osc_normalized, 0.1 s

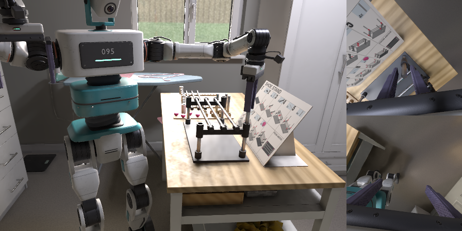R 260 -279 366, 0 0 -100, 0 -100 0, 128. L 463 453 235, 0 0 -100, 50 -87 0, 36. Base. Camera 1125 -246 553, -82 45 -36, 48 88 2

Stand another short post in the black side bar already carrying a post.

[0.000, 0.000, 0.000, 0.000, 0.000, 0.000, -1.00, 0.000, 0.000, 0.051, 0.000, 0.000, 0.000, 0.44, 0.000, 0.000, 0.000]
